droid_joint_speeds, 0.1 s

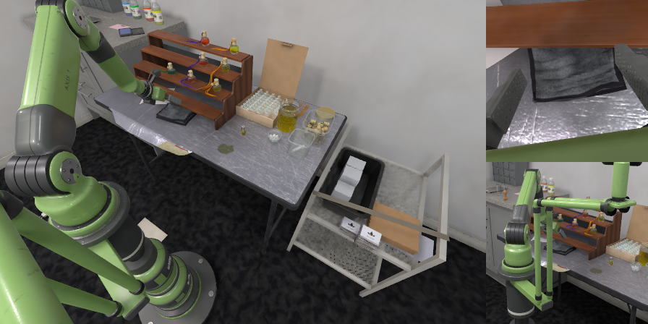R joints -47 55 96 60 -25 151, 457 379 106, 65 26 -71, 38 -92 2, 104. Camera 58 -428 634, 49 44 -75, 67 -75 0

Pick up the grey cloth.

[-0.03, 0.01, -0.03, 0.07, 0.00, -0.05, 0.00]
